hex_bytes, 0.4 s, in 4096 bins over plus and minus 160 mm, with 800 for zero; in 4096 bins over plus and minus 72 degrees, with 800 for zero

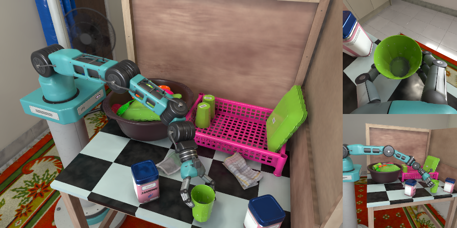R 86 681 493, 25 57 -78, -95 -1 -32, 60, tips 0 -40 122, 19 35 123, 0 35 123, -19 32 123. Camera 775, -1 58 81, 100 1 0

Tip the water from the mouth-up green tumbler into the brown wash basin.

9C989D44C85C7FF7C4934800800800800800800800800800800800800
